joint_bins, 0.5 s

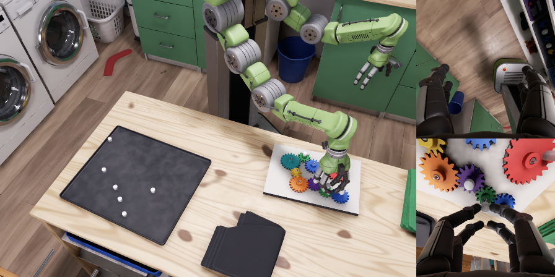R joints -6 42 6 66 129 125 71, 695 -161 80, 24 -9 -97, 36 93 0, 13, tips 18 -15 146, 18 14 146, -18 10 145, -18 -11 145. L joints 26 -35 91 61 71 -160 135, 398 350 97, 0 0 -100, 0 -100 0, 126, tips 18 74 147, 18 -74 147, -18 -74 147, -18 74 147. Torso joints 638. Base. Camera 1037 -808 1148, -55 30 -78, 52 85 -4

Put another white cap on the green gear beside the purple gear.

128 127 124 127 134 119 134 21 128 128 128 128 128 128 128 128 128 128 128 128 128 128 128 128 128 128 128 255 128 128 128 128 128 128 128 128 128 128 128 128 128 128 128 128
